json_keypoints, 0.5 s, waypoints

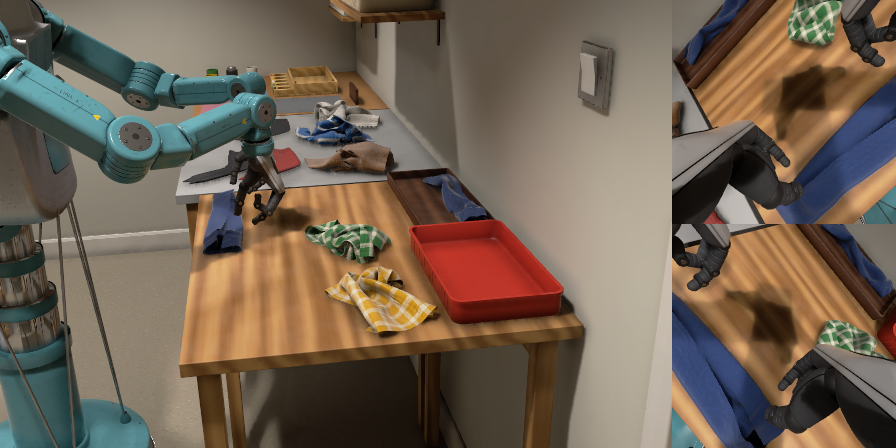R 501 -114 58, -57 -3 -82, 82 6 -57, 15, tips 15 26 124, 16 68 125, 7 43 74. L 506 95 56, -57 6 -82, -82 8 57, 15, tips 15 -26 124, 16 -67 126, 6 -44 74. Base. Camera 414 -1583 603, 17 92 -37, 98 -19 -3
{"right": {"points": [569.2, -110.1, 156.3, 486.6, -115.3, 67.7, 514.9, -113.3, 48.0], "thumb": [15.4, 25.8, 124.4], "index": [15.7, 67.5, 125.4], "middle": [6.6, 43.2, 74.0]}, "left": {"points": [574.7, 87.9, 154.9, 492.2, 96.2, 66.4, 520.5, 93.4, 46.6], "thumb": [14.9, -25.7, 124.5], "index": [15.5, -67.2, 125.9], "middle": [6.3, -43.6, 73.8]}, "base": [0.0, 0.0, 0.000]}

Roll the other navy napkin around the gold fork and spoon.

{"right": {"points": [562.1, -102.7, 171.5, 486.9, -110.1, 76.6, 517.0, -106.8, 59.0], "thumb": [15.4, 25.2, 124.3], "index": [15.4, 67.9, 125.7], "middle": [6.5, 43.6, 73.3]}, "left": {"points": [565.1, 81.1, 172.1, 490.4, 90.8, 77.1, 519.9, 86.9, 59.8], "thumb": [14.8, -25.6, 124.4], "index": [15.4, -67.0, 125.9], "middle": [6.2, -43.4, 74.0]}, "base": [0.3, 0.0, 0.000]}
